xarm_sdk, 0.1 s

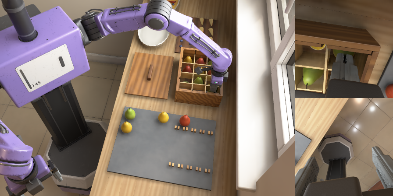R 553 -207 399, 0 0 -100, 0 -100 0, 94. L 463 608 90, 0 0 -100, 68 -74 0, 3. Base. Camera 929 -111 1205, -45 33 -83, 60 80 -1
right.set_servo_cartesian([552.7, -207.1, 399.5, 180.0, 0.0, 0.0])
right.set_gripper_position(850)
left.set_servo_cartesian([463.2, 608.2, 90.0, 179.9, -0.3, 42.5])
left.set_gripper_position(30)
base.move(0.0, 0.0, 0.0)

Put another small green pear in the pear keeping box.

right.set_servo_cartesian([552.9, -207.0, 399.5, 180.0, 0.0, 0.0])
left.set_servo_cartesian([463.1, 608.1, 88.9, 179.9, -0.2, 42.5])
left.set_gripper_position(211)
